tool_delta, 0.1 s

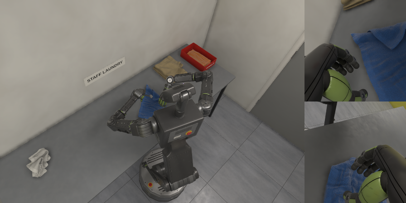R 187 1486 1061, -1 100 0, -38 -1 -93, 44, tips 15 17 124, 21 76 126, 4 76 126, -12 76 122, -27 79 109. L -15 1489 1114, -1 100 3, -19 2 -98, 43, tips 15 -17 125, 21 -76 126, 4 -76 125, -13 -77 122, -28 -79 109. Base. Camera 1599, 4 81 59, 100 -5 0

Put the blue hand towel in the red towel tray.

R500503502500500490500t500500500i500500500m500500500r500501500l500500500 L501506502499500499501t500500500i500500500m500500500r500500500l500500500 B500500500
